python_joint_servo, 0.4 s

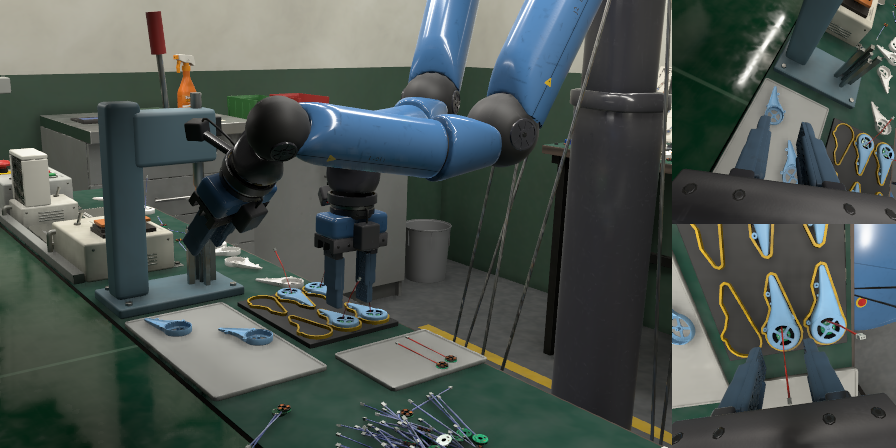R joints -48 23 67 -1 -90 -61, 417 154 58, 2 0 -100, -95 -32 -2, 42. L joints 9 20 80 41 -85 118, 622 157 158, 32 -61 -72, -83 -55 10, 30. Torso joints 718. Base. Camera 740 1178 426, -28 -93 -24, -96 28 1
right.servo_j([-0.838, 0.409, 1.176, -0.012, -1.570, -1.058])
right.gripper.move(0.042)
left.servo_j([0.165, 0.343, 1.395, 0.722, -1.477, 2.061])
left.gripper.move(0.030)
torso.move(0.718)
base.move(0.000, 0.000, 0.000)

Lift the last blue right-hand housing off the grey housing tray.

right.servo_j([-0.805, 0.416, 1.400, 0.068, -1.839, -0.962])
right.gripper.move(0.052)
left.servo_j([0.164, 0.344, 1.394, 0.721, -1.476, 2.061])
